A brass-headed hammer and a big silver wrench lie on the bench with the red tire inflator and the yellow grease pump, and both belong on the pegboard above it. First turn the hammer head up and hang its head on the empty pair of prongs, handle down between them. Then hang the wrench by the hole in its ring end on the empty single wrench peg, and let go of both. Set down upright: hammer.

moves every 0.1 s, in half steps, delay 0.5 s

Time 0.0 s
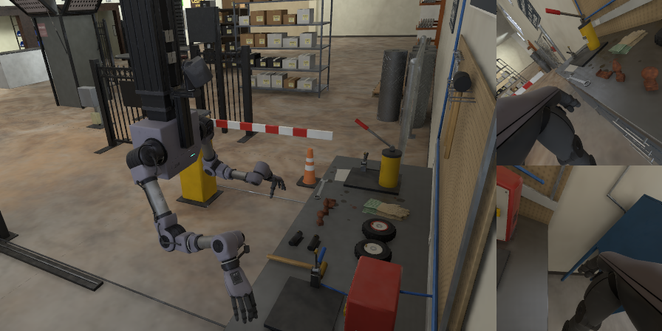C525 R488734479500600500546500411096t515488623i526605624m505606625r484606622l460602603e416712549 L533754710505600500433504426096t515512623i526395624m505394625r484394622l460398603e439716725

hold
Lm500502500
Lm500519499r501511501l500502501
Lm500544485r504542494l505524507
Lm500556462r505564467l511553495
Li500501500m500543456r504553447l512561468
Lm500520467r501525456l508541453
Lm500505486r500504477l502513464
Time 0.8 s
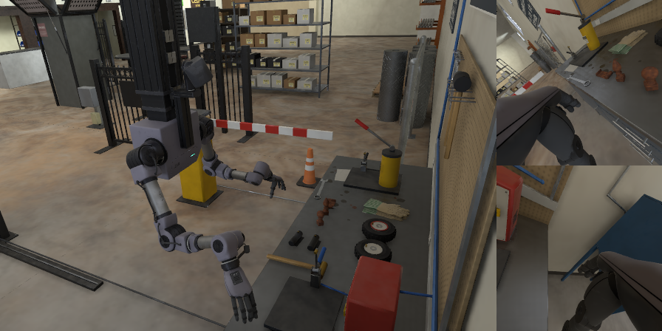C525 R488734479500600500546500411096t515488623i526605624m505606625r484606622l460602603e416712549 L533754710505600500433504426096t515512623i526395624m505395625r484394622l460398603e439716725

Li500499500m500501493r500501493l499499484
Li500501501m500500495r500500495l500499494
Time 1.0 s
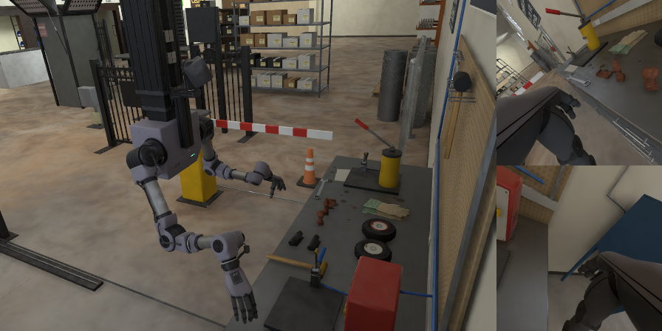C525 R488734479500600500546500411096t515488623i526605624m505606625r484606622l460602603e416712549 L533754710505600500433504426087t515512623i526395624m505426619r486421621l463411608e439716725

L500498500t500497501i499508501l500500496
L500496500t500493501i499512501
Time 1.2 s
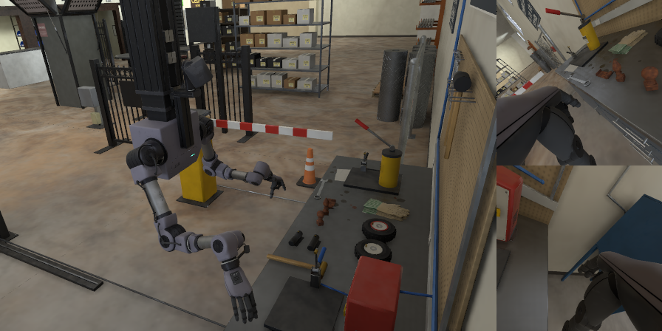C525 R488734479500600500546500411096t515488623i526605624m505606625r484606622l460602603e416712549 L533754710505600500433504426072t515512623i526396625m505454586r489460582l473459588e439716725

L500496500t500490501i499513500l500500499
Lt500489501i499511496
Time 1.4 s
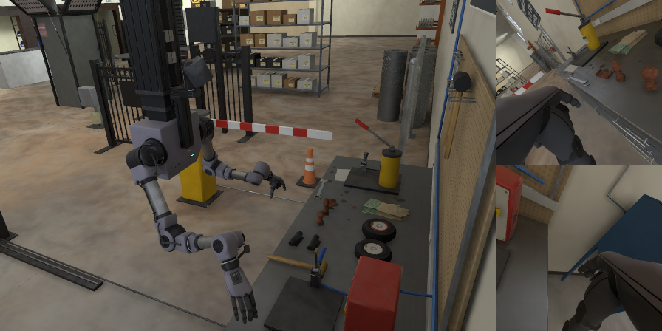C525 R488734479500600500546500411096t515488623i526605624m505606625r484606622l460602603e416712549 L533754710505600500433504426071t515512623i526396625m505457579r489460571l473463564e439716725

L500498500t500490498i499510491
Lt500489493i499510487
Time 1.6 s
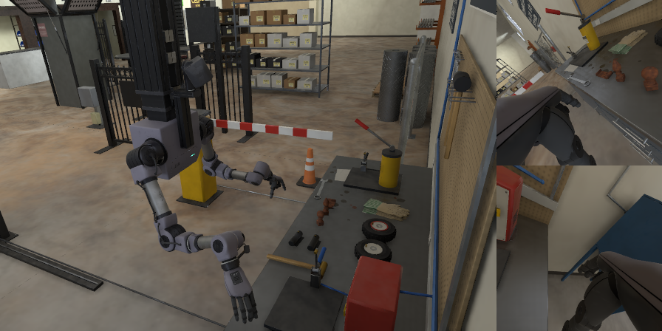C525 R488734479500600500546500411096t515488623i526605624m505606625r484606622l460602603e416712549 L533754710505600500433504426071t515512623i526396625m505457575r489461568l473462561e439716725

Lt500489489i499509488
Lt500489486i499510493
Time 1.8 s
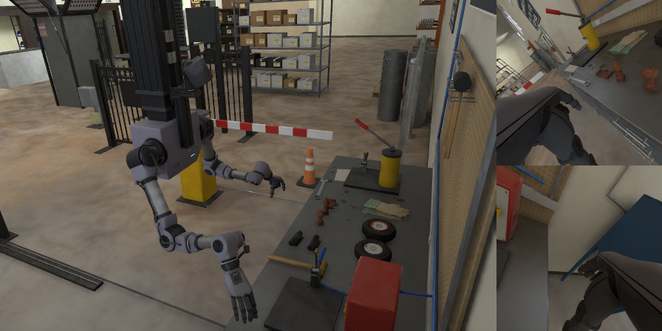C525 R488734479500600500546500411096t515488623i526605624m505606625r484606622l460602603e416712549 L533754710505600500433504426062t515508624i525405626m505457574r489460567l473463560e439715726

R498502502t500502501i500498501m500497500r500497500l500498501 L500502500t500490490i500504497
R490504506498504498500t500506501i499494501m500494500r501494500l501496502 L498504500500504500500t500490494i500503499
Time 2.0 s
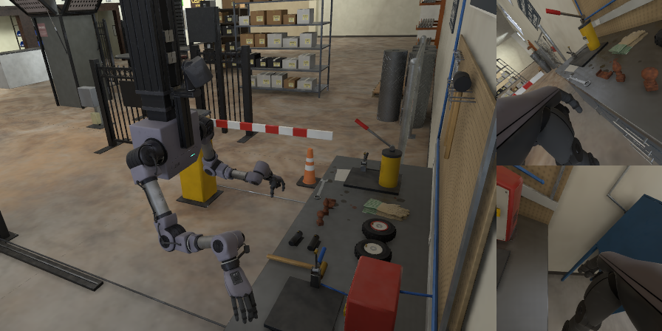C525 R488734479500600500546500411096t515488623i526605624m505606625r484606622l460602603e416712549 L533754710505600500433504426051t515501625i524413624m505457574r489460567l473463560e439715726

R478508512498510496500t500509501i499491501m500491500r501491500l501493503 L494508500500508502500t500497498i500503499
R462516520496516494500t500511501i499490500m500489500r501490500l501493503 L490514500500514502500t500497499
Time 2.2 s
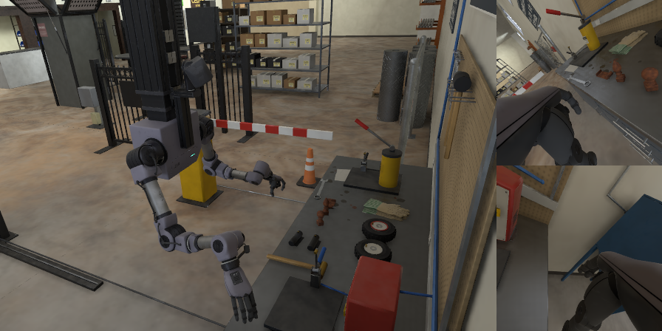C525 R488734479500600500546500411096t515488623i526605624m505606625r484606622l460602603e416712549 L533753710505600500433504426040t515493621i524420615m505457574r489460567l473463560e439715726

R448522528494520492500t500511500i499490500m500489500r501489500 L486520498500520502500i500501500r500500499
R434526537492524490500t500511500i499490500m500489500r501489500l501495502 L482524498502526504500t501495499i500503499m500500499r500499498l500500499
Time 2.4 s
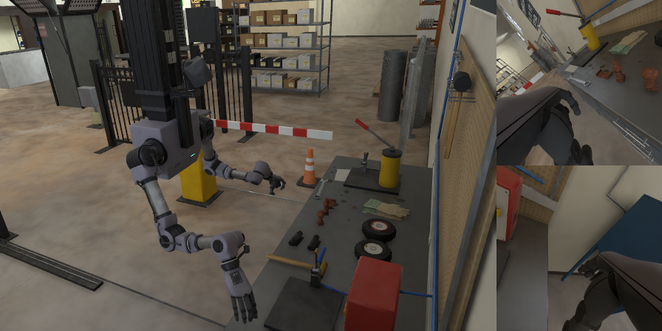C525 R488734479500600500546500411096t515488623i526605624m505606625r484606622l460602603e416712549 L533753710505600500433504426030t515486612i523426610m505457574r489460567l473463560e439715726

R426528541492528490500t500511500i499489500m500489500r501489500l501494503 L480526498502530504500t500499500i500501500m500500501r500500499l500499500
R420530545492530488500t500511500i499489500m500489500r501489500l502492502 L478528498500532504500t500499500i500502500m500500501
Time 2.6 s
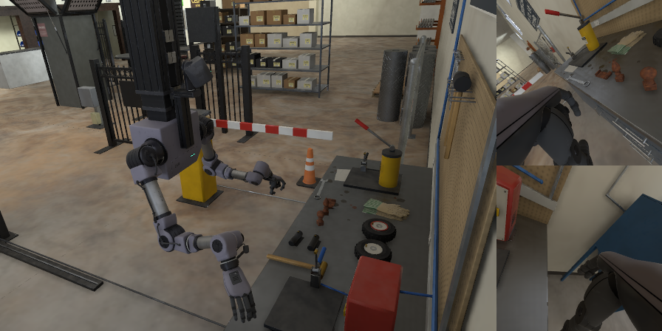C525 R487735480501600499545499411095t515492624i525601626m505602625r484602622l461599605e415712549 L533754709505600500431503427024t515481609i523426610m505457574r489460567l473463560e439715726

R420528545492530488500t500511500i499489500m500489500r501489500l502490501 L478528498500530504500i500499501m500500501r500500501
R418526545492530488500t500501500i500499500m500499500r501494500l502490500 L478528498500530502500
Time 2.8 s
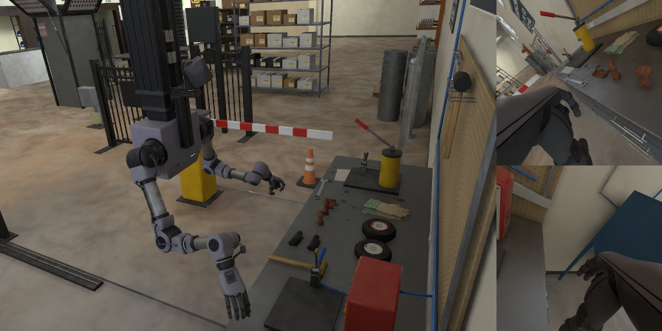C525 R483736482503600497538496408081t515499625i525594626m505595625r485595622l462595607e410715551 L532756709504600500427503431022t515480608i523429609m505457574r489460567l473463560e438715727

R416526545492528488500t500509499i500495499m500498499r500495500l502491500 L476528498500532502500i500499500l500501500
R416530547494528488500t500499500i500497500m500498500r500499500l500499500 L474528498500532504500
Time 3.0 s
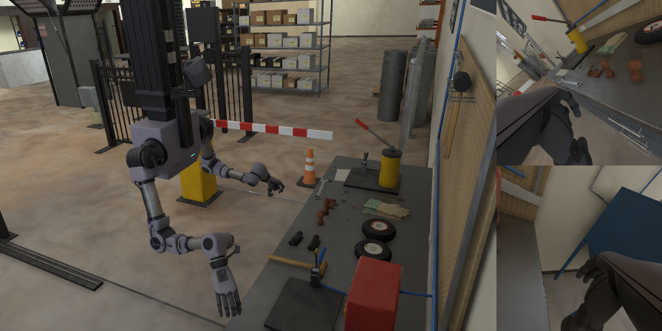C525 R475739486507600493529492405068t515505624i524588626m505589625r486588622l462592608e403718556 L530758709503600500420502439019t516478608i523430609m505457574r489460565l473463559e435714729

R416534545494528488500t500503500i500495500m500495500r500497500l500499500 L474526498500530504500
R420536543494526488500t500502500m500496500l501497500 L476526500500530502500
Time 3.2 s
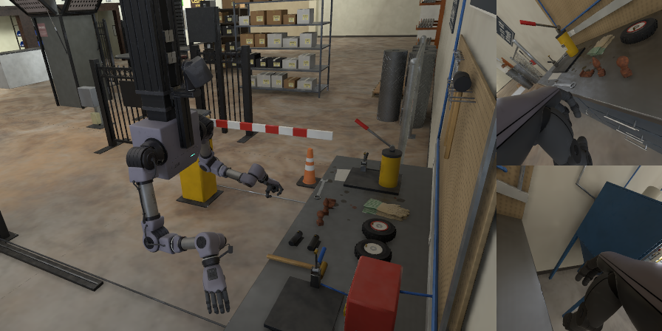C525 R467742491511599489518488402055t515512625i524581626m505582625r486582622l464586609e394722562 L527762709501600500414501449019t516478608i523430609m505457575r489460565l473462560e432712732

R416540547496528488500t500509499i500496500m500499500l501496500 L474526502500532502500
R418542547496526488500t499500500i500499500l500499500 L472526502500530502500
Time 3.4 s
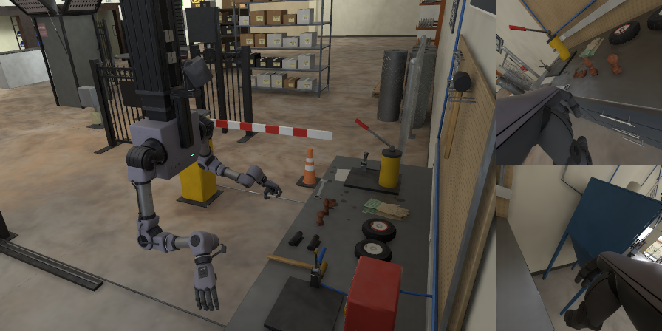C525 R458745496514598485506484402050t515514625i523579626m505580625r487577622l465580609e385724568 L525765709500600501409500459019t516478608i523429610m505457575r489460566l473462560e429710734

R418544547496526488500t500501500i500499500m500499500l500499500 L472524500498530502500
R418544547496526488500t500498500i500501500 L470524502498530502500
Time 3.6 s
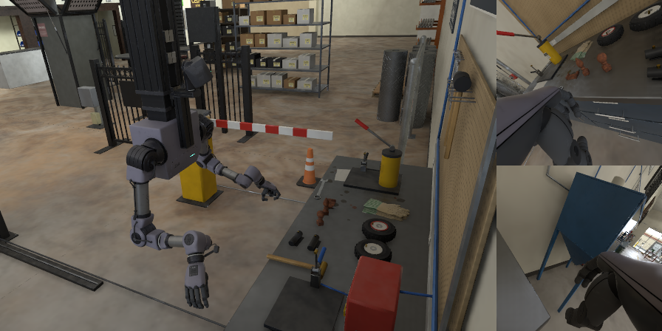C525 R449748501517597481495481402044t515517624i523576625m505578625r487576622l465578609e376724575 L522768708499600501404499470020t516478608i523429610m505457575r489460566l473463560e427708737

R420544549496526488500i500501500 L470522504498530500500
R418544551496526490500m500499500 L468520506498530500500
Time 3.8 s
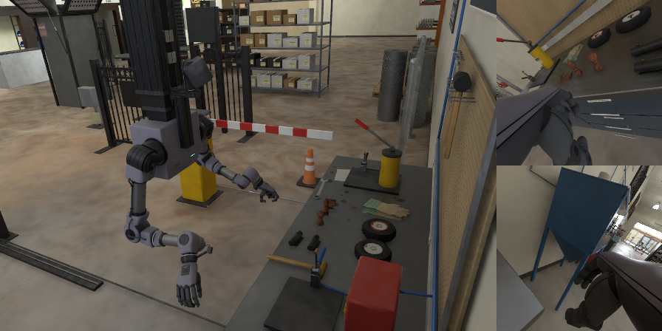C525 R440752505519595477485480403042t515518624i523574625m505575625r487574622l466576609e368723582 L519770709498600502402498482020t516478608i523429610m505457575r489460566l473463560e425706739

R416542551498524490500 L466518508498530500500
R418542551498524488500 L466516508498530498500
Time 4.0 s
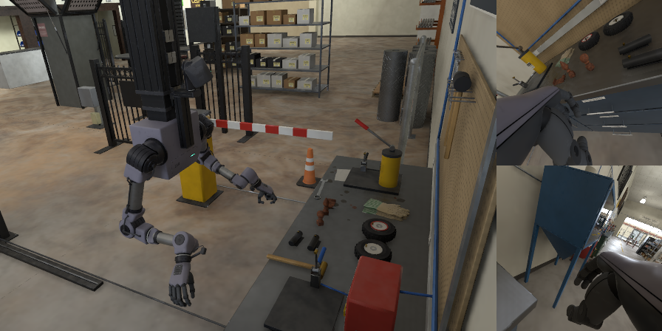C525 R432756510521594473474479406038t515521624i523573625m505576625r487574622l466576609e360721588 L516773709497600502400498493020t516478608i523429610m505457575r489460566l473463560e423703742

R422540549496522488500 L466514508498528498500
R430534545496520490500 L472510510498524498500
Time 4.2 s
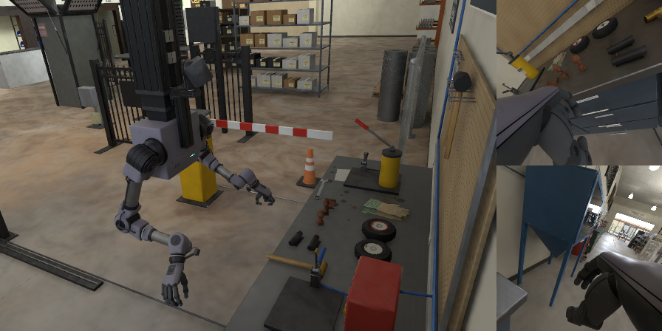C525 R423761515523593470464479409039t515520624i523573625m505575625r487574622l466575609e354718594 L513776709497600502400497504020t516478608i523429610m505457575r489460566l473463560e421701744

R444526537498516492500 L480506508498520498500
R462518526500512494500 L486504504498514498500
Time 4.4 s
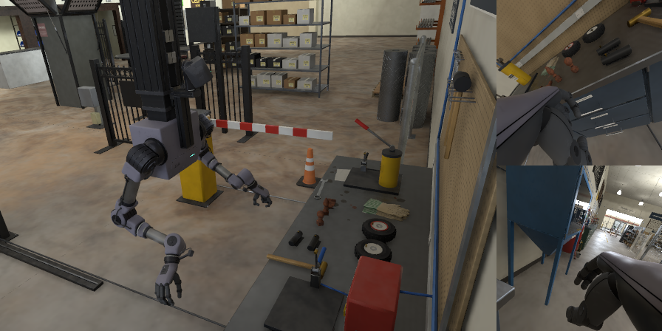C525 R414765520523591466455479413039t515520624i523574625m505574625r487574622l466575609e348715600 L510778710497600502401497516020t516478608i523429610m505457575r489460566l473463560e420698746

R478510514500506496500 L490502502
L498500502498502500500
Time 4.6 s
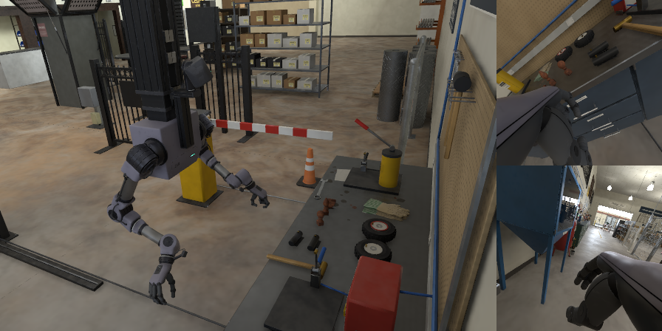C525 R405770526524590463447481418039t515520624i523574625m505574625r487574622l466575609e343711605 L506779710498600501404498527020t516478608i523429610m505457575r489460566l473463560e419695749

L500500500
hold
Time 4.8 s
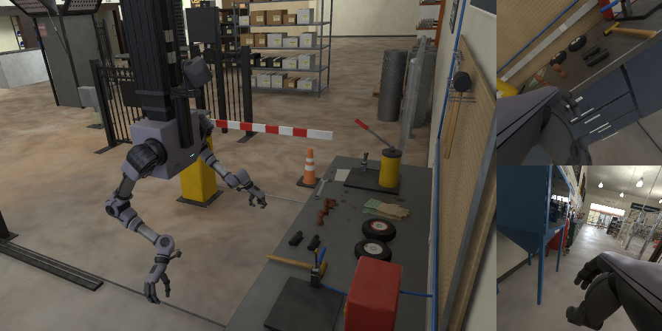C525 R398773530524588460441481422039t515520624i523574625m505574625r487574622l466575609e339707609 L503780712499600501406499535020t516478608i523429610m505457575r489460566l473463560e418692751

R500500500
B501501500
